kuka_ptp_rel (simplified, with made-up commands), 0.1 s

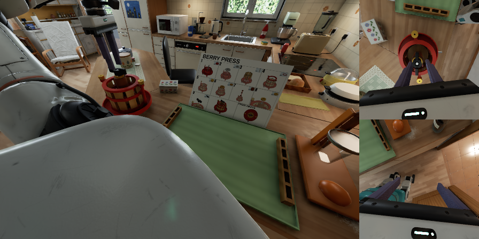R joints -12 131 47 106 137 -102 43, 330 -280 347, 0 0 -100, 0 -100 0, 128. L joints 41 126 -42 73 -65 101 -80, 172 695 268, 1 -1 -100, -67 -74 0, 45. Torso joints 397. Base. Head 58 44. Camera 114 70 470, 38 61 -70, 85 -53 0

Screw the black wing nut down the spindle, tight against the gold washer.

L: PTP_REL {A1 1.52, A2 3.05, A3 -0.62, A4 4.90, A5 1.89, A6 -0.24, A7 2.31}
L: GRIP(67.2)
